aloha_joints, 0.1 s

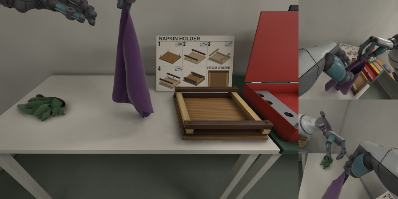R joints 141 32 -70 89 107 -63 11, 763 73 420, -3 34 -94, 56 78 27, 0, tips 17 48 154, 31 58 153, 6 62 155. L joints 131 64 -72 99 135 -52 35, 737 183 390, -28 -86 -43, -95 31 1, 29, tips 22 -34 153, 30 -82 155, 6 -82 154. Torso joints 267. Base. Head 0 35. Camera 270 0 432, 81 0 -58, 0 -100 0
[2.292, 1.125, -1.262, 1.725, 2.360, -0.910, 0.616, 0.24, 0.022, -0.034, 0.153, 0.030, -0.082, 0.155, 0.006, -0.082, 0.154, 2.455, 0.555, -1.225, 1.560, 1.862, -1.101, 0.190, 0.00, 0.017, 0.048, 0.154, 0.031, 0.058, 0.153, 0.006, 0.062, 0.155, 0.267, 0.000, 0.000, 0.000, -0.001, 0.619]

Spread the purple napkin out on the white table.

[2.301, 1.126, -1.278, 1.731, 2.368, -0.898, 0.615, 0.24, 0.022, -0.033, 0.154, 0.030, -0.082, 0.154, 0.006, -0.083, 0.154, 2.465, 0.505, -1.207, 1.474, 1.954, -1.198, -0.001, 0.00, 0.023, 0.069, 0.146, 0.029, 0.049, 0.149, 0.007, 0.055, 0.152, 0.269, 0.000, 0.000, 0.000, 0.001, 0.619]
